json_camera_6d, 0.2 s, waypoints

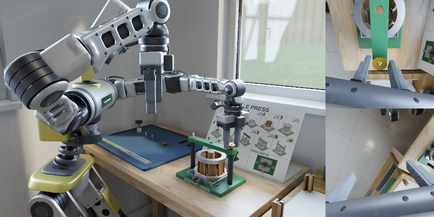R -19 -14 652, 2 97 22, 11 -22 97, 110. L 254 133 996, 1 97 23, 88 -12 46, 38. Base. Camera 535, -2 -97 -22
{"right": {"position": [-0.019, -0.014, 0.652], "rotation": [-0.994, -0.010, 0.110, 0.110, -0.222, 0.969], "gripper": 0.110}, "left": {"position": [0.254, 0.133, 0.996], "rotation": [-0.471, -0.194, 0.860, 0.882, -0.119, 0.456], "gripper": 0.038}, "base": [0.000, 0.000, 0.000]}

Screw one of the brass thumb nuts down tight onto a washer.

{"right": {"position": [-0.019, -0.014, 0.652], "rotation": [-0.994, -0.010, 0.110, 0.110, -0.223, 0.969], "gripper": 0.110}, "left": {"position": [0.255, 0.133, 0.996], "rotation": [-0.468, -0.195, 0.862, 0.883, -0.118, 0.453], "gripper": 0.000}, "base": [-0.001, 0.000, 0.000]}
